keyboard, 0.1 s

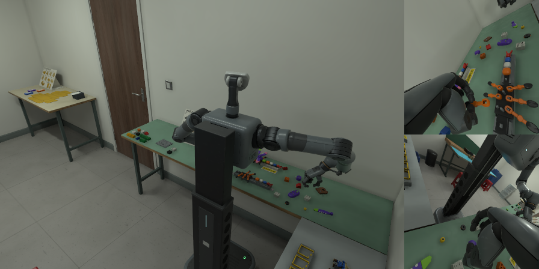R 644 964 1174, -1 100 -1, -100 -1 5, 14, tips 17 25 108, 26 67 109, 6 44 75, -13 40 66. L 301 1013 1507, 1 100 -2, -99 1 -15, 0, tips 17 -35 107, 24 -51 109, 6 -45 63, -14 -43 57. Base. Camera 1889, 0 46 89, 100 0 0

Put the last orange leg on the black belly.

L> d2 f11 s1
